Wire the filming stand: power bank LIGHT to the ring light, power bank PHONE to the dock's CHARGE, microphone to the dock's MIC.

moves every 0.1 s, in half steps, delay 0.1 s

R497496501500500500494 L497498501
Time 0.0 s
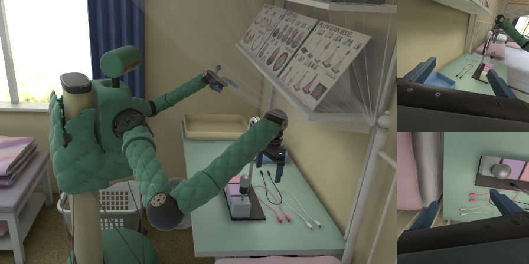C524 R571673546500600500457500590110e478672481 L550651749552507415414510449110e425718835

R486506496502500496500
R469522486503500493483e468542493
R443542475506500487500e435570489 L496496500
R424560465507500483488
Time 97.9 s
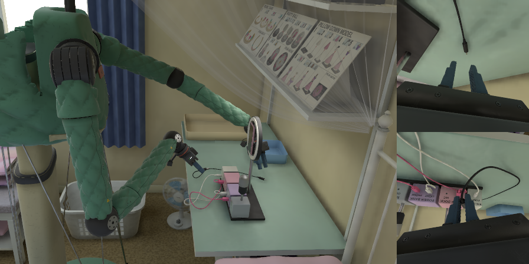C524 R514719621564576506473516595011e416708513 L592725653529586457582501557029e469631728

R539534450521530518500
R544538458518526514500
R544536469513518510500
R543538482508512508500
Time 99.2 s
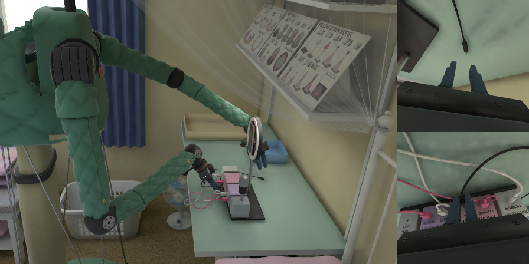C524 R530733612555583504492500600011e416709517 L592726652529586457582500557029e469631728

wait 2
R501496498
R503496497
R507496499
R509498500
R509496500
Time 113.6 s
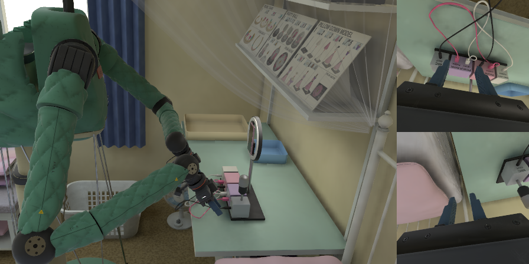C524 R525695516558582505492500600030e392677443 L511708588554584505492500600055e455666709

done
